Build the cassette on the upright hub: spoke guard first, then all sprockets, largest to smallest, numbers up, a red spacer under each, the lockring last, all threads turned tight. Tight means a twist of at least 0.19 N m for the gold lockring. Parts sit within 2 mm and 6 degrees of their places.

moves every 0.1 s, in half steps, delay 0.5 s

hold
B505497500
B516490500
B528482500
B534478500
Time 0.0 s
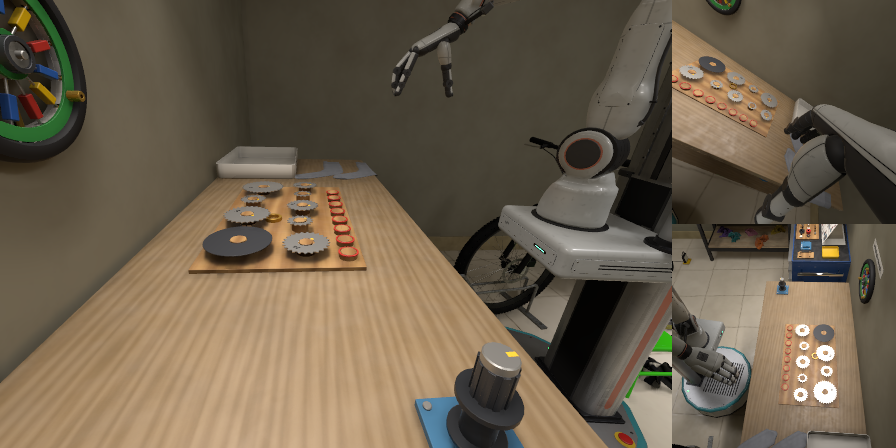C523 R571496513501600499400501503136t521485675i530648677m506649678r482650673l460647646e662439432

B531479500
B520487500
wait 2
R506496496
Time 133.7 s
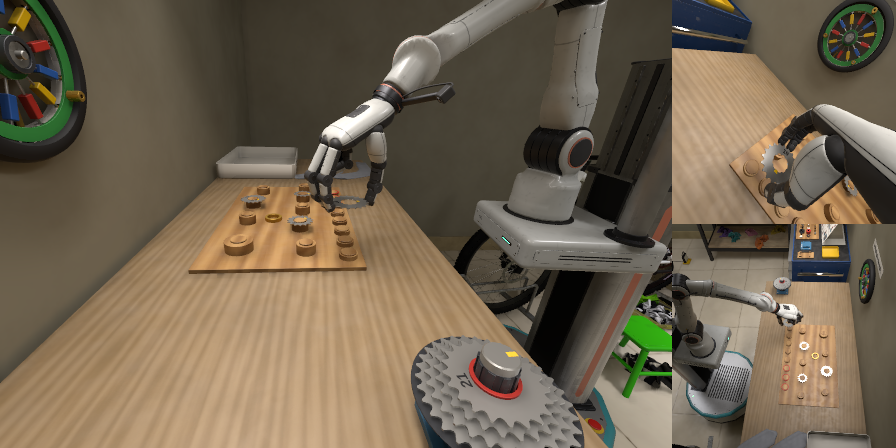C523 R510549392498600500408499460073t521518677i534612678m509612678r486560581l469558574e627441441

R543488372498506499500
R542488374498506499500
R542488374498506499500
R541490376498504499500
R539494381497504501500
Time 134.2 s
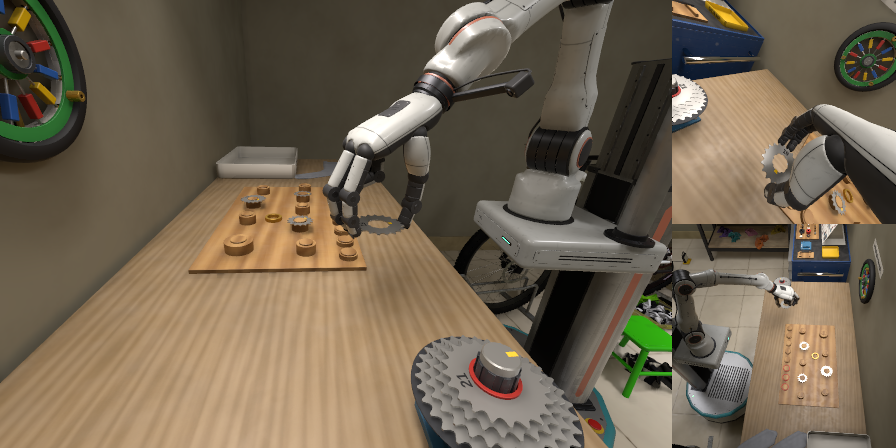C523 R520546358498600500406498465073t521518677i534612678m509612678r486560581l469558574e625442433

R536496391497504501500
R529502410498504499500
R523508429498504499500
R516514457
R508516479
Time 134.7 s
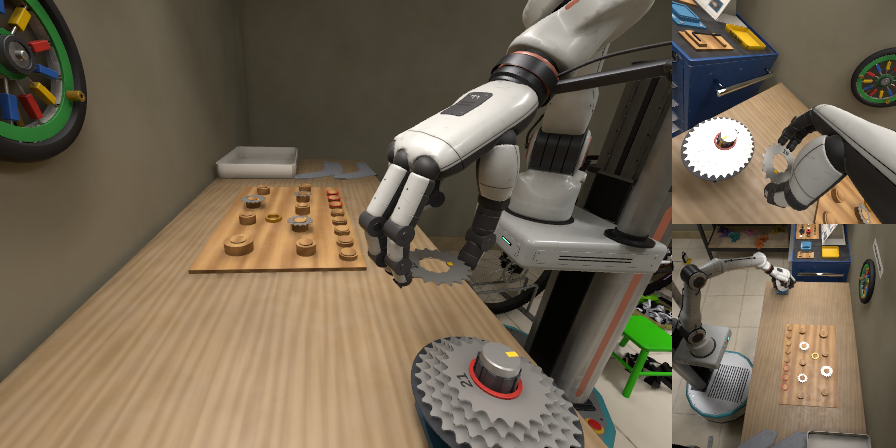C523 R531544322499600501404499471073t521518677i534612678m509612678r486560581l469558574e620448416

R503512495
hold
hold
hold
hold
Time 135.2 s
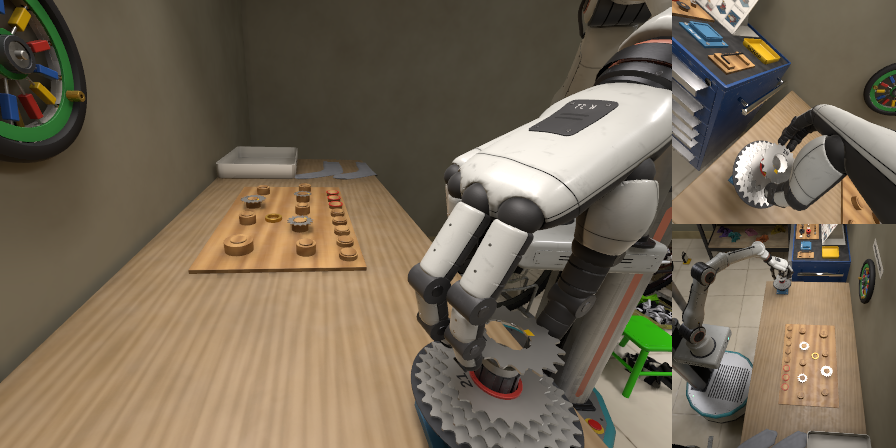C523 R538546299499600501403499475073t521518677i534612678m509612678r486560581l469558574e618457400

hold
R500498504
hold
hold
hold
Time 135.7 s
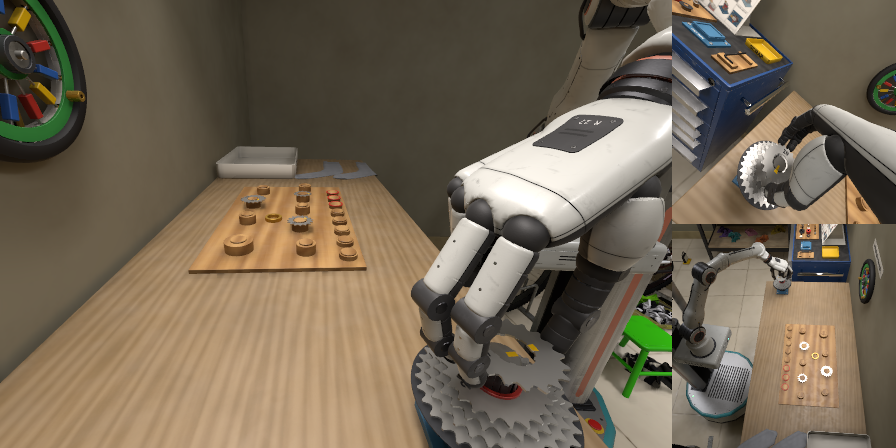C523 R538548298499600500403499475073t521518677i534612678m509612678r486560581l469558574e618457400

R498502504
R496506505500502500500
R496508505
R498506504
R501504503
R501504503
hold
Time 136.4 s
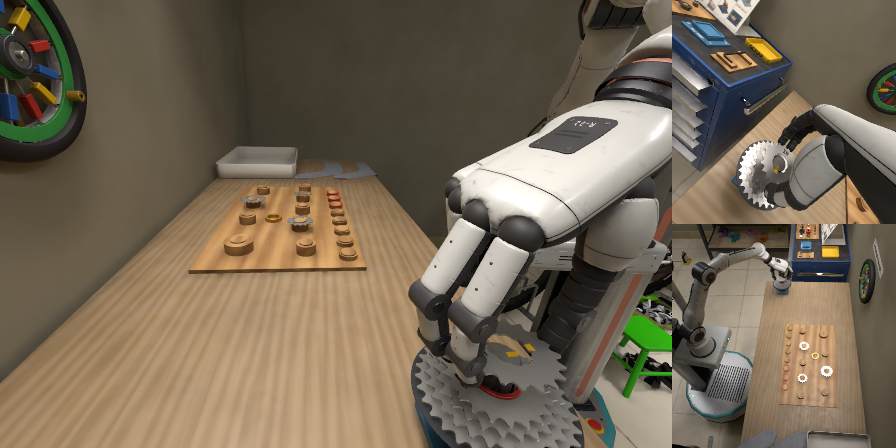C523 R537548299499600500403499475073t521518677i534612678m509612678r486560581l469558574e618457400

hold
hold
R501506503
R502514501
R502512501
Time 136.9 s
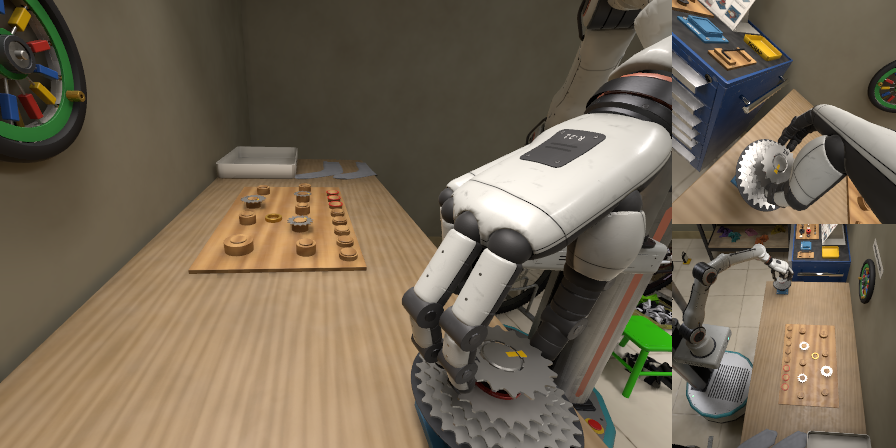C523 R537550299499600500403499476073t521518677i534612678m509612678r486560581l469558574e617458399

Rt499506500m500497500
Rt499506499i500496500m500496500
hold
Rt500504500i500497500m500497500
Rt500499501i500501500m500500499
Rt500496501i500502500m500502500
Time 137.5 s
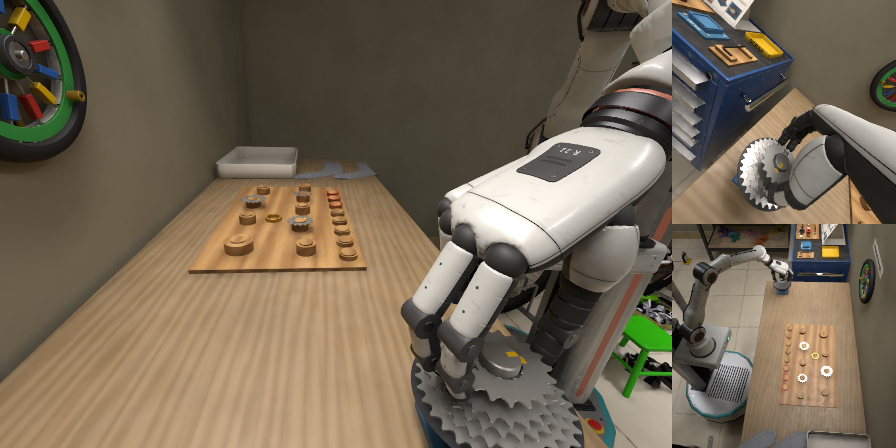C523 R537553299499600500403499475071t521519677i534612678m509611678r486560581l469558574e617458399

Rt500496500i500503500m500503500
Rt501496500i500503500m500503500
Rt501496500i500503500m500503500
Rt501494500i500506500m500507500r500499502l500499502
Rt500496500
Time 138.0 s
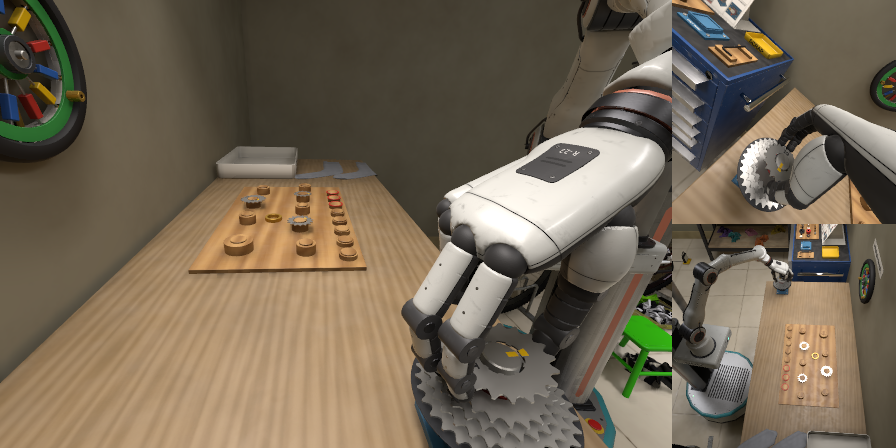C523 R537553299499600500403499475067t520522677i534610678m509610678r486560581l469558574e617458399

Rt500498500r500498509l501498508
hold
Rl500500504
Rr500500503l500500503
Rr500500503
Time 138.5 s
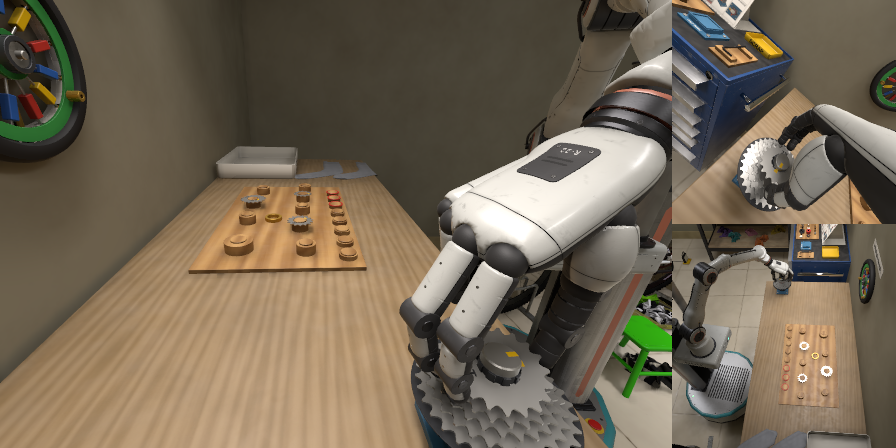C523 R537553299499600500403499475079t521515677i534616678m509615678r486559582l469558574e617458399

Rr500500503
Rl501499501
Ri500501500m500501500
R501496503
R501494503
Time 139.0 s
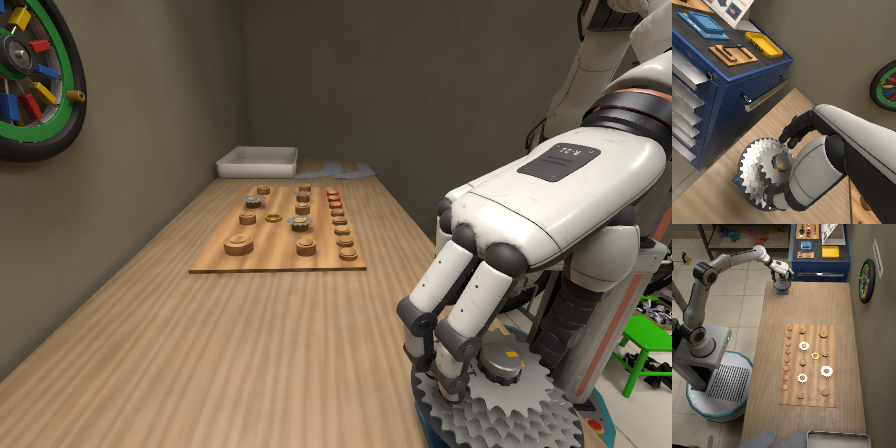C523 R537553299499600500403499475085t521513677i534619678m509619678r486557591l469556583e617458399

R501492503
R502492501
R502490501
R501490503
R501488503
R501486503500502500500
R502484501504510500500
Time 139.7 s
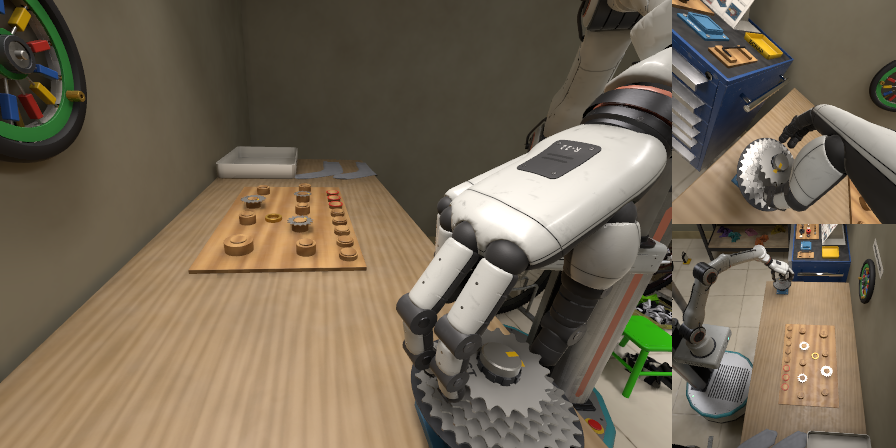C523 R537552299499600500403499475085t521513677i534620678m509620678r486557594l470555584e617458399

R501484498511520501500
R501486498518530500500
R499486497521536497500
R499486497520534496500
R500488500516530494500
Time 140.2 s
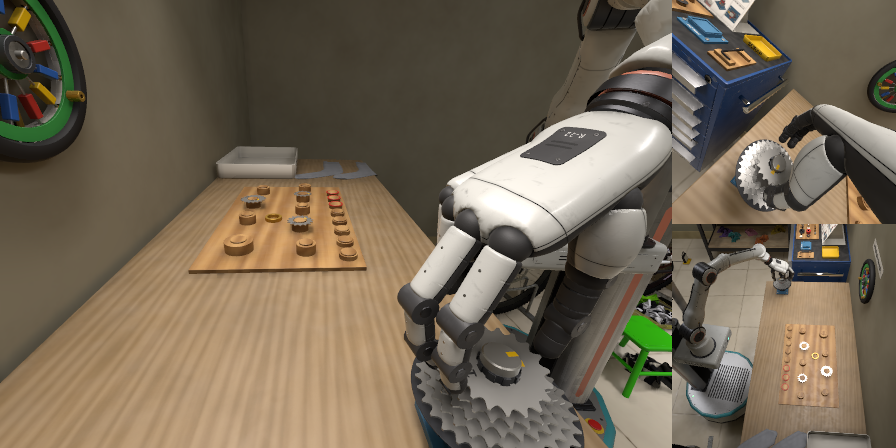C523 R537549299499600500403499476085t521513677i534620678m509620678r486557594l470555584e617458399

R500490500515528496500
R499496497512520497500
R500504496509514495500
R500508500
R502510501503502499500
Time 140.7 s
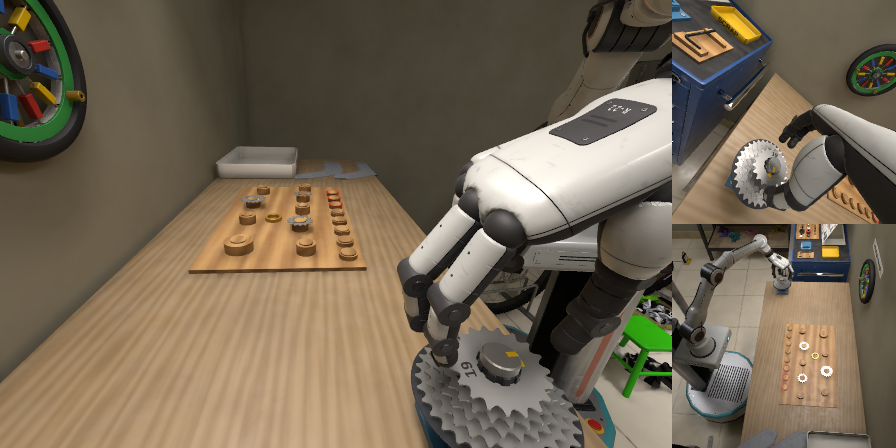C523 R536545299502599514400502503085t521513677i534620678m509620678r486557594l470555584e614470387

R502506501
R500506500
R501506503
R501504503
R502502501
